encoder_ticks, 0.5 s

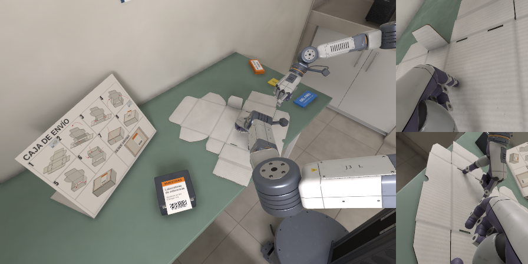R joints 37 65 -62 99 107 -47 -66, 455 -250 62, 3 11 -99, 23 97 12, 28, tips 16 17 107, 16 77 108, 6 44 74, -10 40 66, -21 39 59. L joints 64 23 -99 85 50 -34 25, 531 -29 12, 1 -1 -100, -59 81 -2, 75, tips 14 16 122, 14 -105 124, 6 -44 74, -10 -40 66, -21 -39 60. Torso joints 813. Base. Camera 376 631 764, 34 -57 -75, -86 -51 0
2474,2783,1347,3175,3267,1513,1300,28,16,17,107,16,77,108,6,44,74,-10,40,66,-21,39,59,2775,2306,924,3018,2621,1656,2334,75,14,16,122,14,-105,124,6,-44,74,-10,-40,66,-21,-39,60,813,0,0,2048

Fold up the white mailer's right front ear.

2437,2755,1344,3128,3271,1539,1252,29,16,17,107,16,77,108,6,43,75,-10,40,66,-21,39,59,2758,2303,918,2996,2616,1680,2325,58,16,6,124,16,-107,123,6,-44,74,-10,-40,67,-21,-39,60,811,0,0,2048
